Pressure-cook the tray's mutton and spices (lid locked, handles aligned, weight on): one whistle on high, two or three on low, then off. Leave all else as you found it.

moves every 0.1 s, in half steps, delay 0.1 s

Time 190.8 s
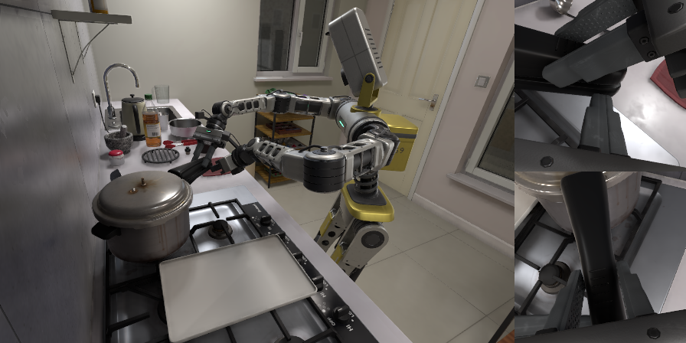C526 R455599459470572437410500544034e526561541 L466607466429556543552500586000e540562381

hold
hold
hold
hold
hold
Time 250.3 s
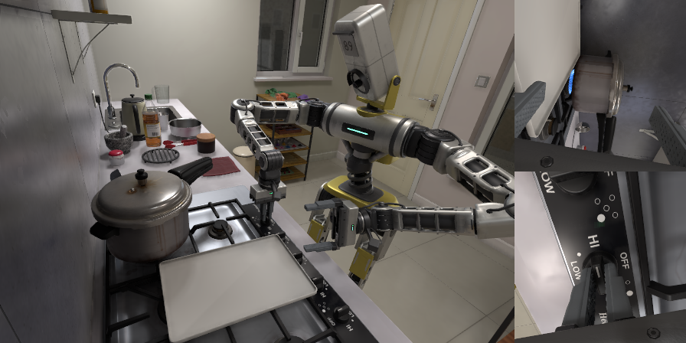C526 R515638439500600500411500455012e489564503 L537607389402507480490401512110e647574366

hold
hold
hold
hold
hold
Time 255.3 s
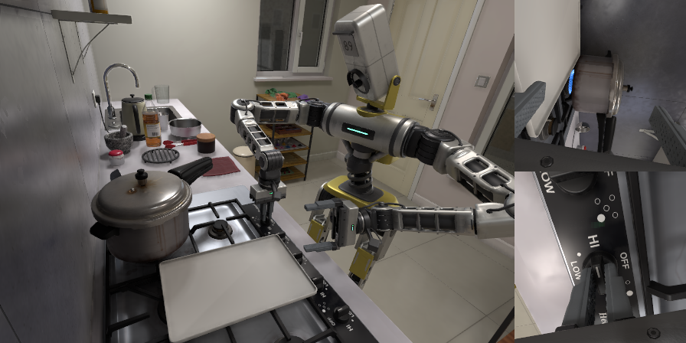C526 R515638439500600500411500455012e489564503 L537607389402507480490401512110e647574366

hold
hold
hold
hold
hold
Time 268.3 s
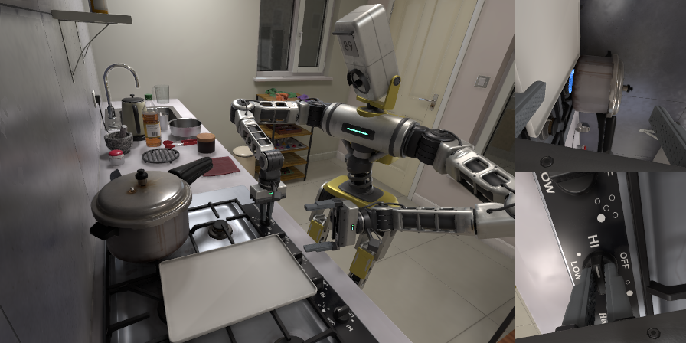C526 R515638439500600500411500455012e489564503 L537607389402507480490401512110e647574366

hold
hold
hold
hold
hold
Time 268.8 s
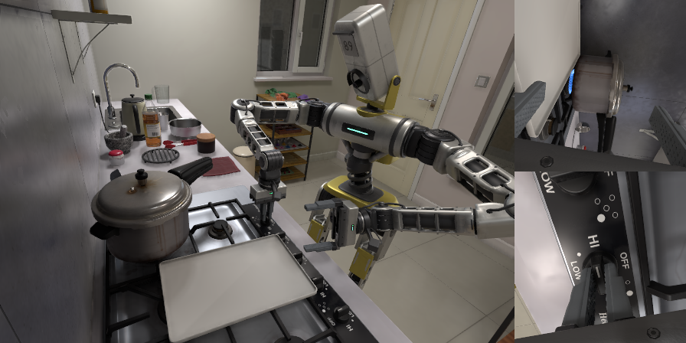C526 R515638439500600500411500455012e489564503 L537607389402507480490401512110e647574366

hold
hold
hold
hold
hold
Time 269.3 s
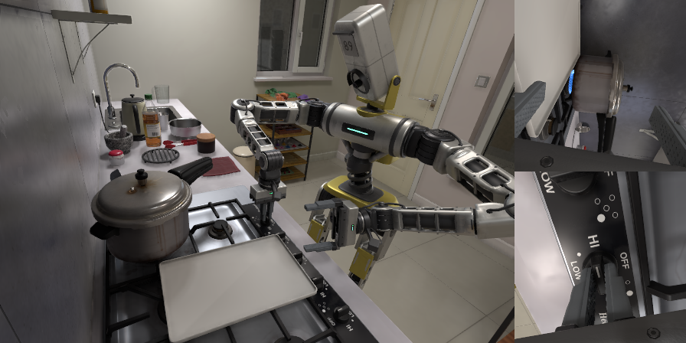C526 R515638439500600500411500455012e489564503 L537607389402507480490401512110e647574366

hold
hold
hold
hold
hold
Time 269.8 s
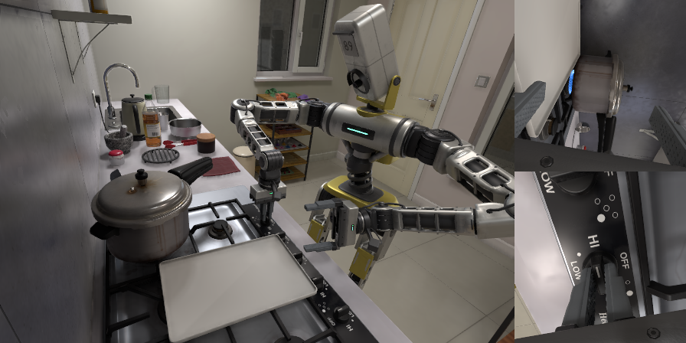C526 R515638439500600500411500455012e489564503 L537607389402507480490401512110e647574366

hold
hold
hold
hold
hold
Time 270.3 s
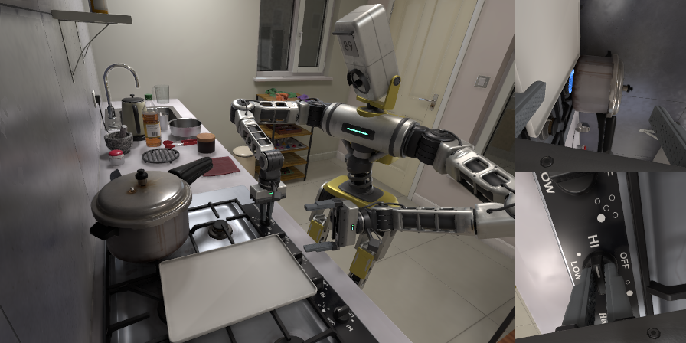C526 R515638439500600500411500455012e489564503 L537607389402507480490401512110e647574366

hold
hold
hold
hold
hold
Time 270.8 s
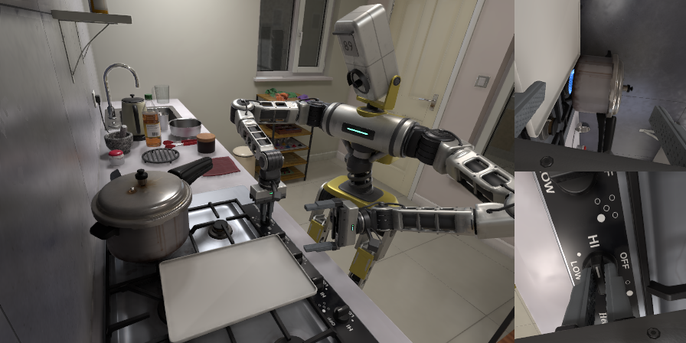C526 R515638439500600500411500455012e489564503 L537607389402507480490401512110e647574366

hold
hold
hold
hold
hold
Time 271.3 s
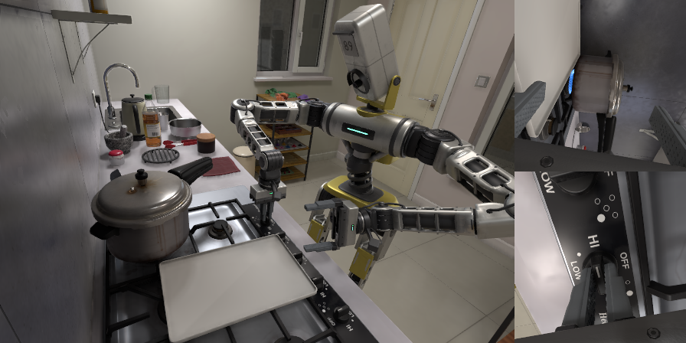C526 R515638439500600500411500455012e489564503 L537607389402507480490401512110e647574366

hold
hold
hold
hold
hold
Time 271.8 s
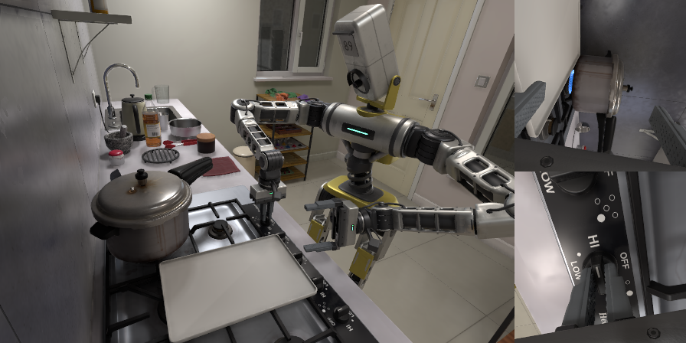C526 R515638439500600500411500455012e489564503 L537607389402507480490401512110e647574366

hold
hold
hold
hold
hold
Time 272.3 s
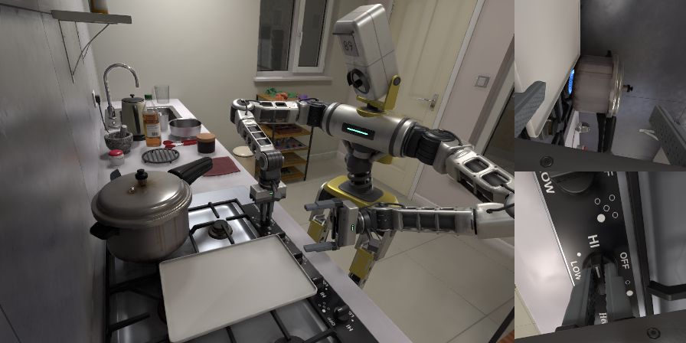C526 R515638439500600500411500455012e489564503 L537607389402507480490401512110e647574366

hold
hold
hold
hold
hold
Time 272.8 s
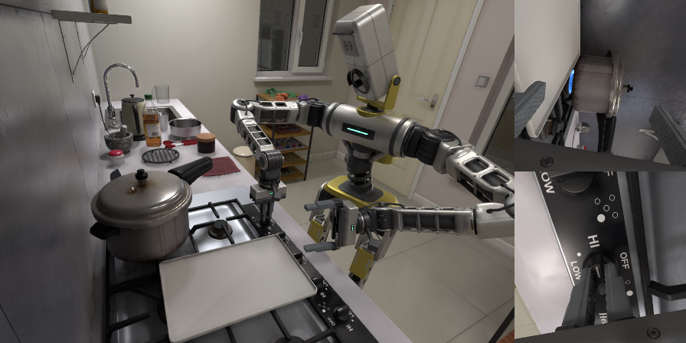C526 R515638439500600500411500455012e489564503 L537607389402507480490401512110e647574366

hold
hold
hold
hold
hold
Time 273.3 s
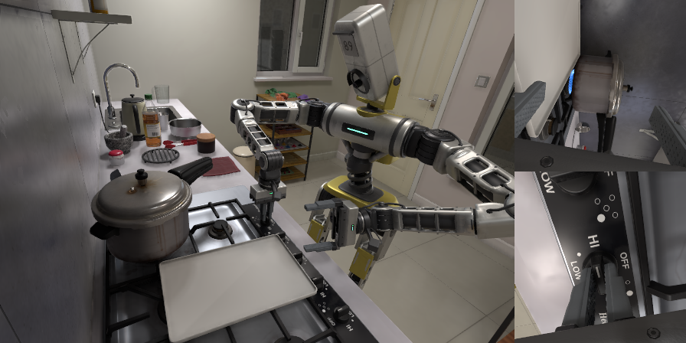C526 R515638439500600500411500455012e489564503 L537607389402507480490401512110e647574366

hold
hold
hold
hold
hold
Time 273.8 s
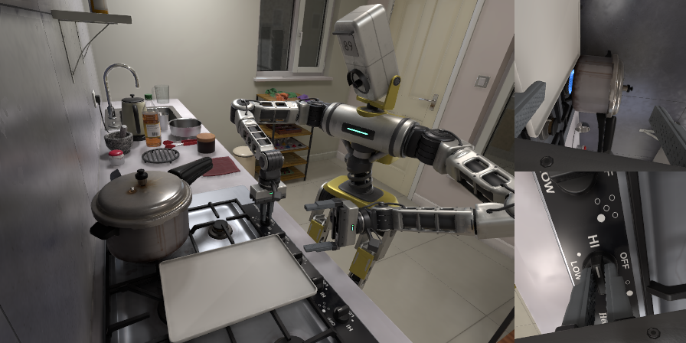C526 R515638439500600500411500455012e489564503 L537607389402507480490401512110e647574366

hold
hold
hold
hold
hold
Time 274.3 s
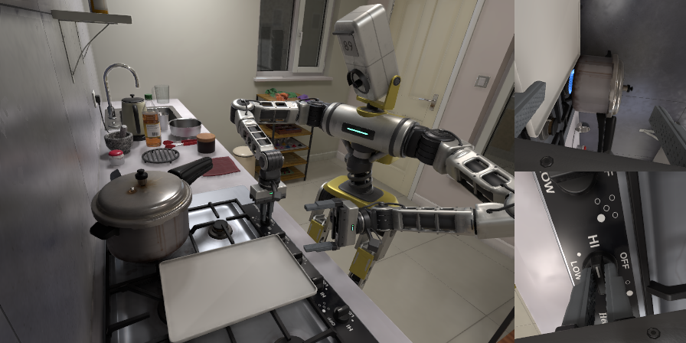C526 R515638439500600500411500455012e489564503 L537607389402507480490401512110e647574366

hold
hold
hold
hold
hold
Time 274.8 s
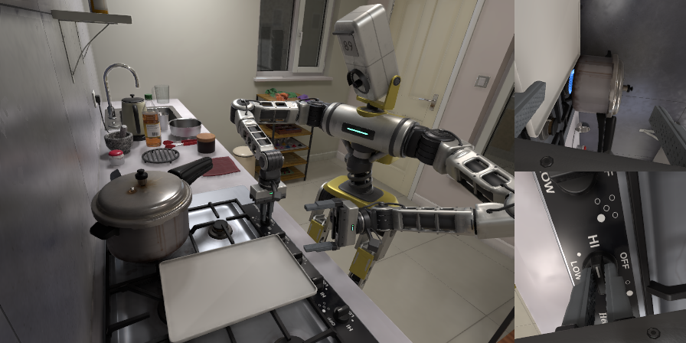C526 R515638439500600500411500455012e489564503 L537607389402507480490401512110e647574366

hold
hold
hold
hold
hold
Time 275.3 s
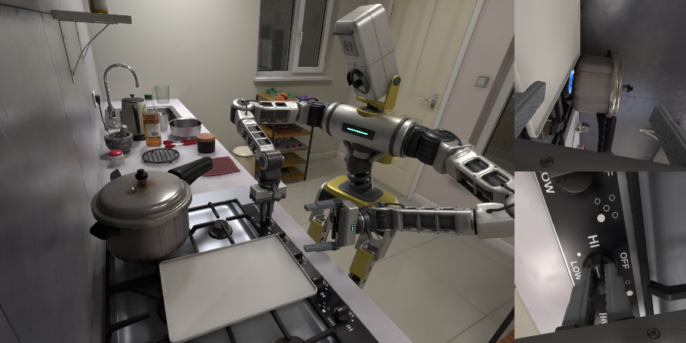C526 R515638439500600500411500455012e489564503 L537607389402507480490401512110e647574366

hold
hold
hold
hold
hold
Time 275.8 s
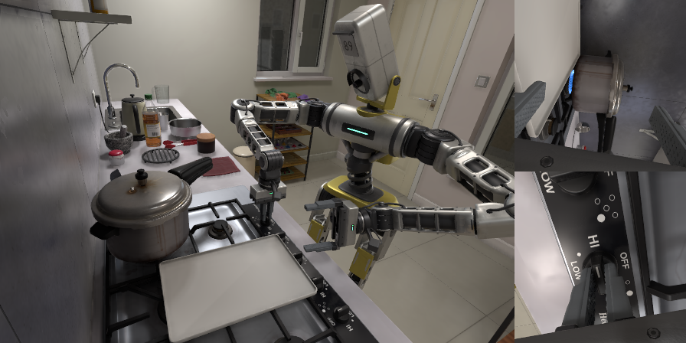C526 R515638439499600500411500455012e489564503 L537607389402507480490401512110e647574366

hold
hold
hold
hold
hold
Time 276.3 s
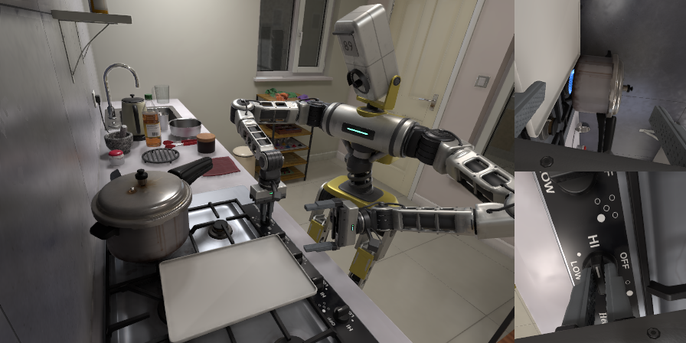C526 R515638439499600500411500455012e489564503 L537607389402507480490401512110e647574366

hold
hold
hold
hold
hold
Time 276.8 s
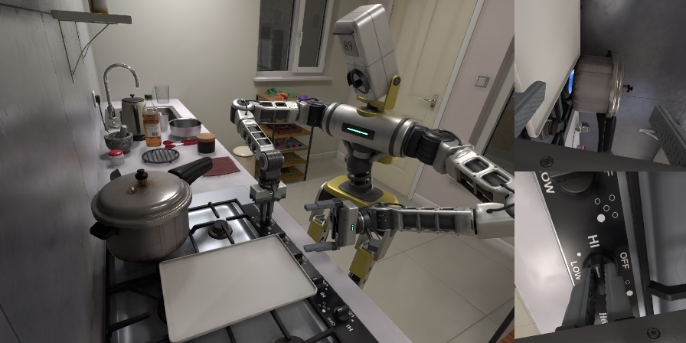C526 R515638439499600500411500455012e489564503 L537607389402507480490401512110e647574366

hold
hold
hold
hold
hold
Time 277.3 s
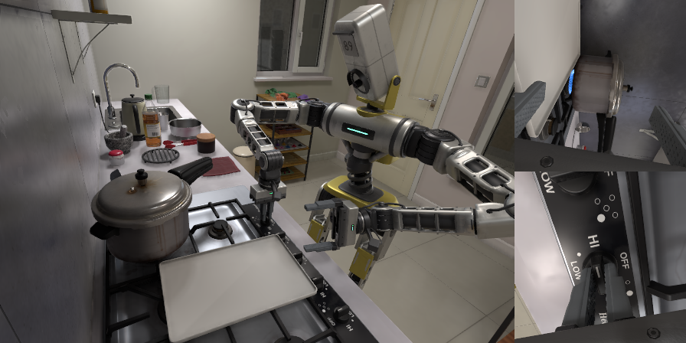C526 R515638439499600500411500455012e489564503 L537607389402507480490401512110e647574366

hold
hold
hold
hold
hold
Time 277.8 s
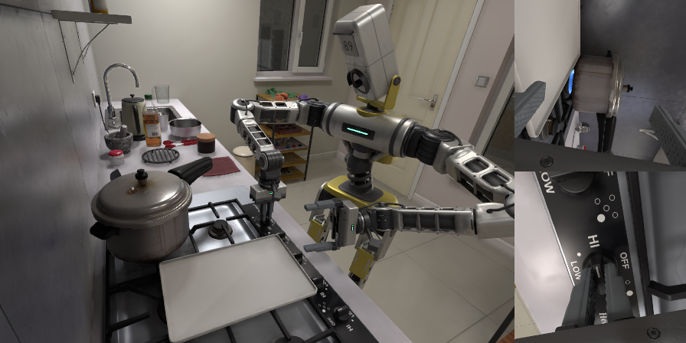C526 R515638439499600500411500455012e489564503 L537607389402507480490401512110e647574366

hold
hold
hold
hold
hold
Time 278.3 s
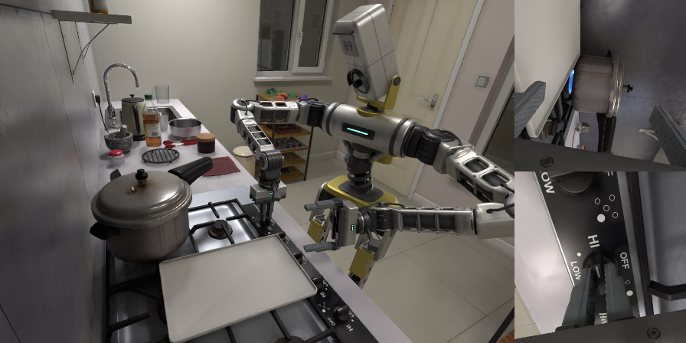C526 R515638439499600500411500455012e489564503 L537607389402507480490401512110e647574366

hold
hold
hold
hold
hold
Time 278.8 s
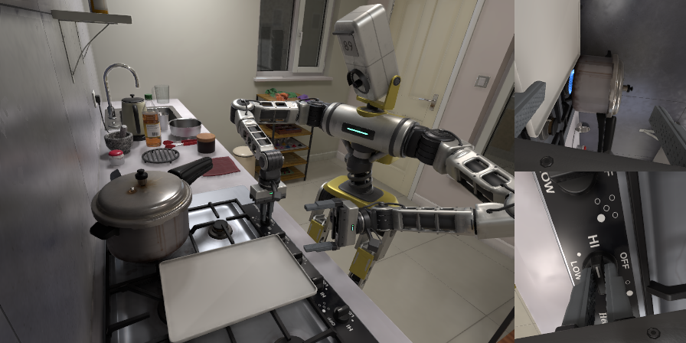C526 R515638439499600500411500455012e489564503 L537607389402507480490401512110e647574366

hold
hold
hold
hold
hold
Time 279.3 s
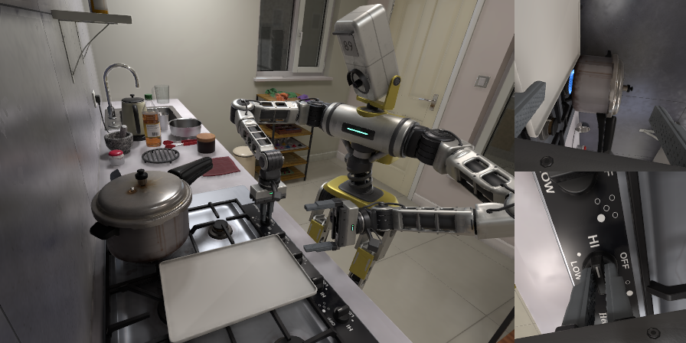C526 R515638439499600500411500455012e489564503 L537607389402507480490401512110e647574366

hold
hold
hold
hold
hold
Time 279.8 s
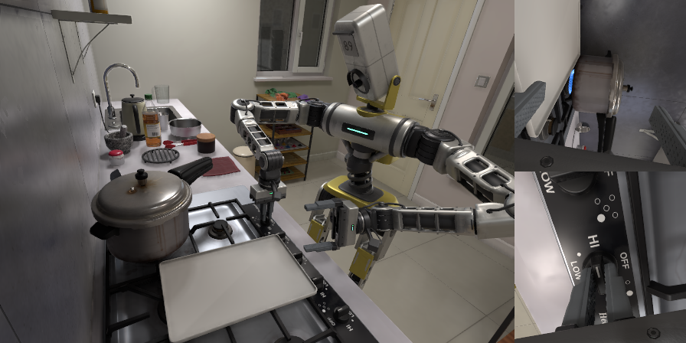C526 R515638439499600500411500455012e489564503 L537607389402507480490401512110e647574366

hold
hold
hold
hold
hold
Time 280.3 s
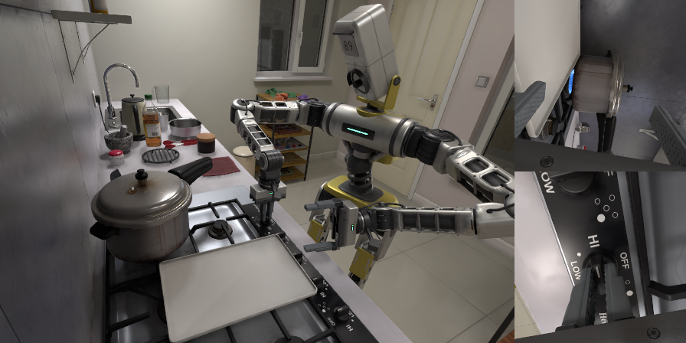C526 R515638439499600500411500455012e489564503 L537607389402507480490401512110e647574366

hold
hold
hold
hold
hold
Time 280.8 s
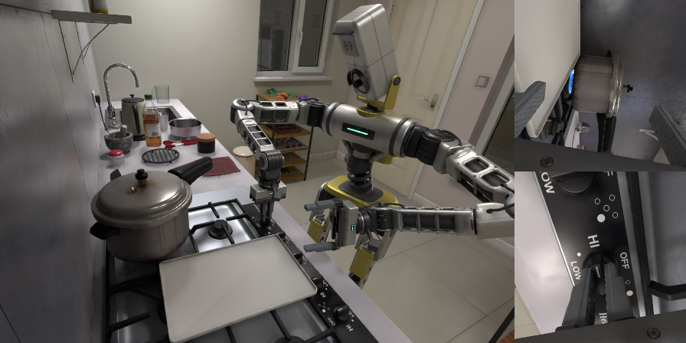C526 R515638439499600500411500455012e489564503 L537607389402507480490401512110e647574366

hold
hold
hold
hold
hold
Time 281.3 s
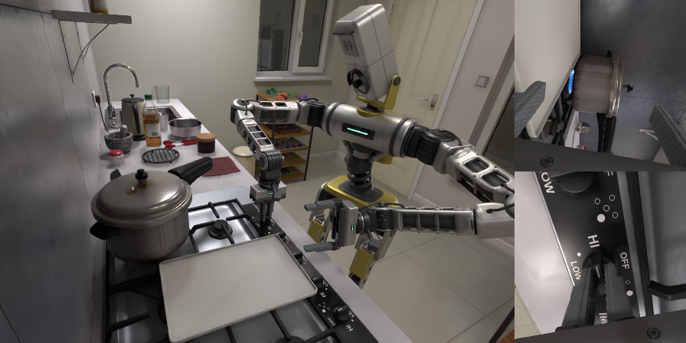C526 R515638439499600500411500455012e489564503 L537607389402507480490401512110e647574366

hold
hold
hold
hold
hold
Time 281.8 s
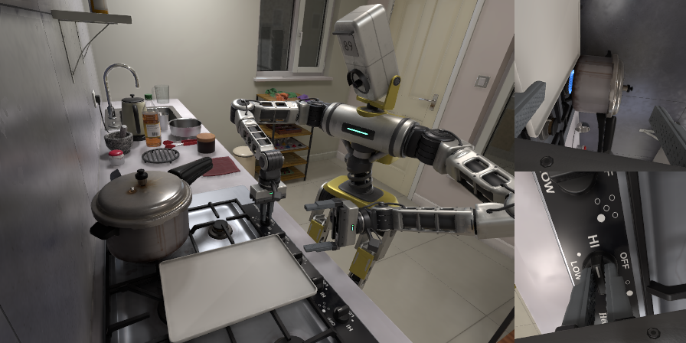C526 R515638439499600500411500455012e489564503 L537607389402507480490401512110e647574366

hold
hold
hold
hold
hold
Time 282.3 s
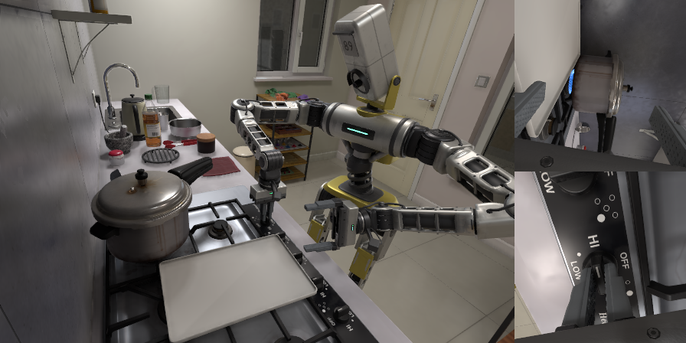C526 R515638439499600500411500455012e489564503 L537607389402507480490401512110e647574366

hold
hold
hold
hold
hold
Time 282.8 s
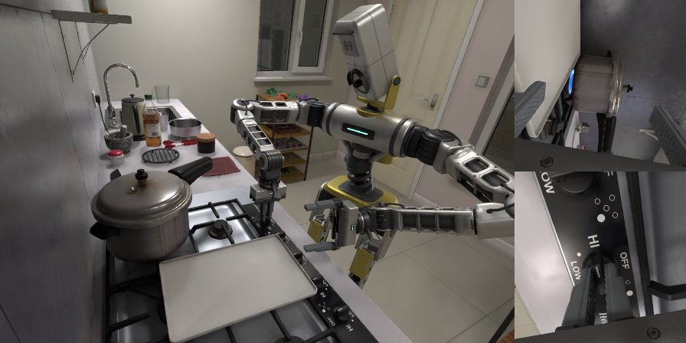C526 R515638439499600500411500455012e489564503 L537607389402507480490401512110e647574366

hold
hold
hold
hold
hold
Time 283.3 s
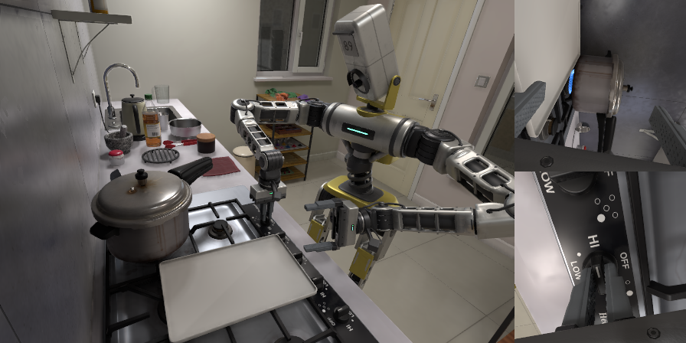C526 R515638439499600500411500455012e489564503 L537607389402507480490401512110e647574366

hold
hold
hold
hold
hold
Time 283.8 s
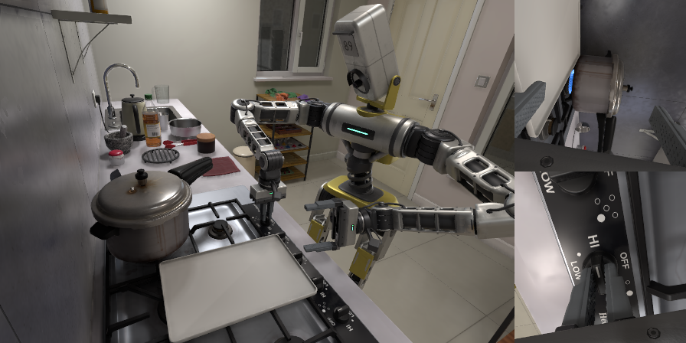C526 R515638439499600500411500455012e489564503 L537607389402507480490401512110e647574366

hold
hold
hold
hold
hold
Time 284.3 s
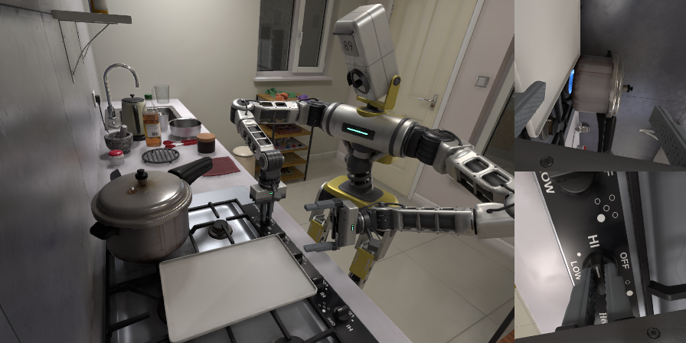C526 R515638439499600500411500455012e489564503 L537607389402507480490401512110e647574366

hold
hold
hold
hold
hold
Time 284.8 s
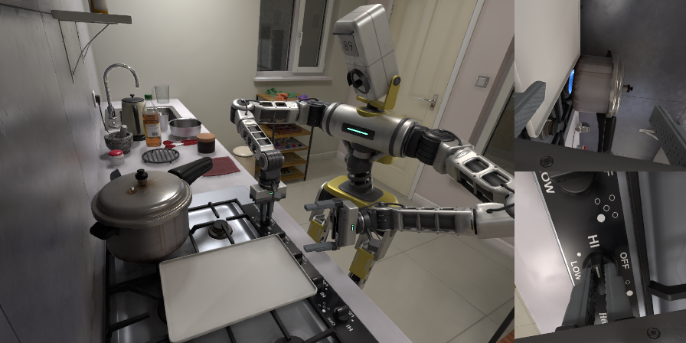C526 R515638439499600500411500455012e489564503 L537607389402507480490401512110e647574366

hold
hold
hold
hold
hold
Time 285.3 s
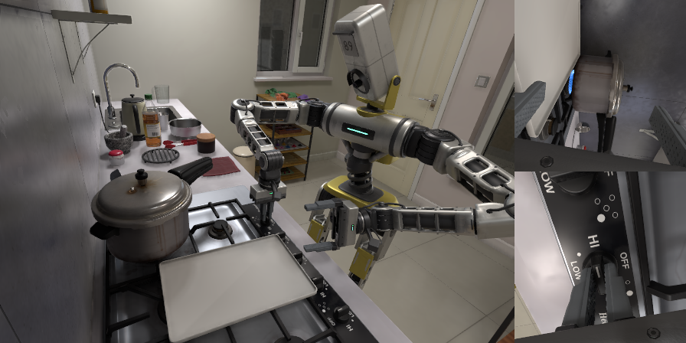C526 R515638439499600500411500455012e489564503 L537607389402507480490401512110e647574366

hold
hold
hold
hold
hold
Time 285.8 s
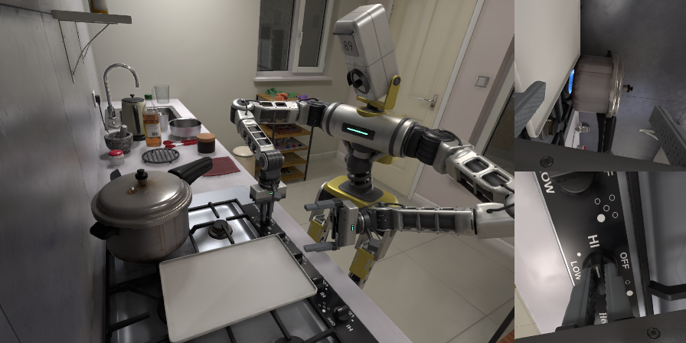C526 R515638439499600500411500455012e489564503 L537607389402507480490401512110e647574366

hold
hold
hold
hold
hold
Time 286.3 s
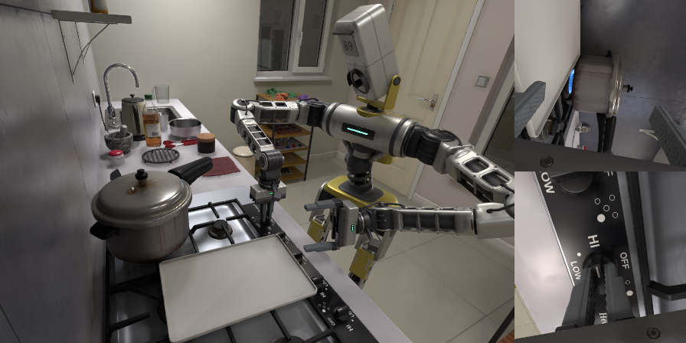C526 R515638439499600500411500455012e489564503 L537607389402507480490401512110e647574366

hold
hold
hold
hold
hold
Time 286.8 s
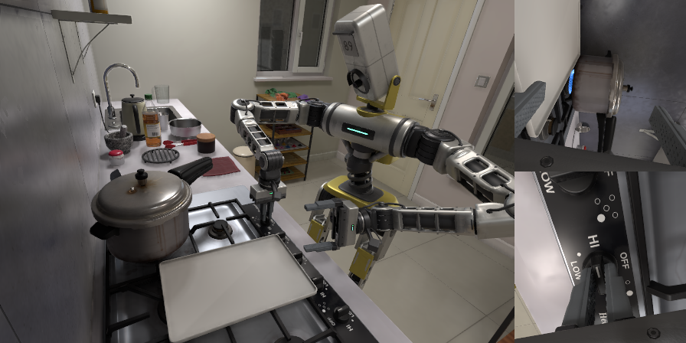C526 R515638439499600500411500455012e489564503 L537607389402507480490401512110e647574366

hold
hold
hold
hold
hold
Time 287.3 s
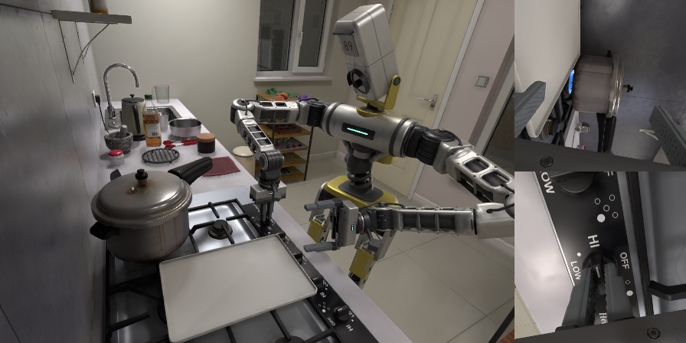C526 R515638439499600500411500455012e489564503 L537607389402507480490401512110e647574366

hold
hold
hold
hold
hold
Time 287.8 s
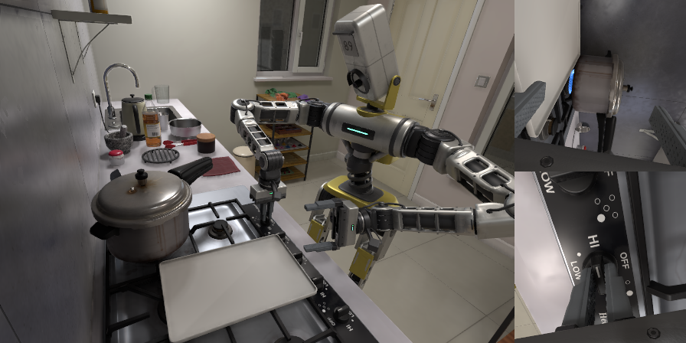C526 R515638439499600500411500455012e489564503 L537607389402507480490401512110e647574366

hold
hold
hold
hold
hold
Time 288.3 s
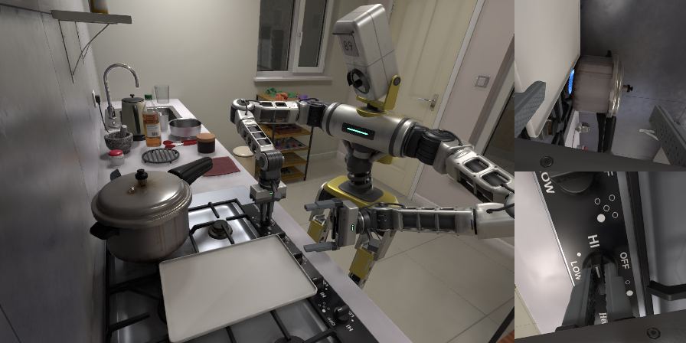C526 R515638439499600500411500455012e489564503 L537607389402507480490401512110e647574366

hold
hold
hold
hold
hold
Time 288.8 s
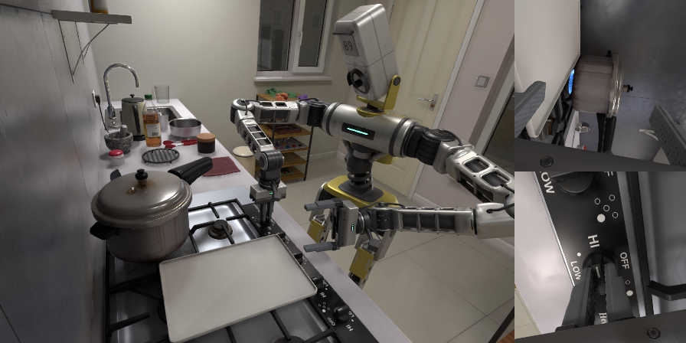C526 R515638439499600500411500455012e489564503 L537607389402507480490401512110e647574366

hold
hold
hold
hold
hold
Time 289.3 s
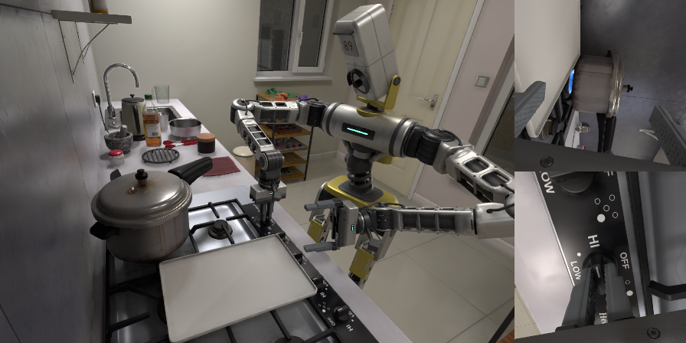C526 R515638439499600500411500455012e489564503 L537607389402507480490401512110e647574366

hold
hold
hold
hold
hold
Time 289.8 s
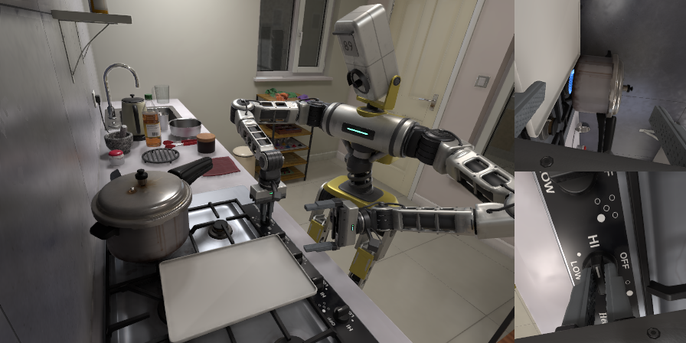C526 R515638439499600500411500455012e489564503 L537607389402507480490401512110e647574366

hold
hold
hold
hold
hold
